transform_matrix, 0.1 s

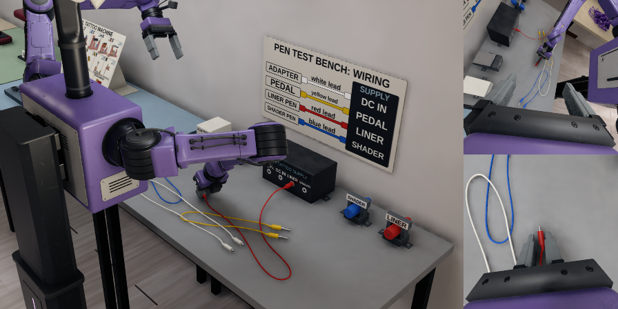R 413 -34 22, 10 53 -84, 98 -19 -1, 21. L 470 208 406, -11 -66 -74, -97 -11 24, 94. Base. Camera -538 -1234 1023, 58 65 -49, 75 -67 0
right matrix: 0.166 0.981 0.100 0.413 0.826 -0.193 0.529 -0.034 0.538 -0.005 -0.843 0.022; gripper: 0.021
left matrix: 0.237 -0.965 -0.110 0.470 -0.742 -0.107 -0.662 0.208 0.628 0.238 -0.741 0.406; gripper: 0.094
base: 0.000 0.000 0.000

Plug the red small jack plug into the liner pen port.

right matrix: 0.163 0.981 0.103 0.413 0.825 -0.193 0.532 -0.032 0.542 -0.002 -0.841 0.018; gripper: 0.020
left matrix: 0.236 -0.966 -0.109 0.470 -0.742 -0.106 -0.662 0.208 0.628 0.237 -0.741 0.406
base: 0.000 0.000 0.001
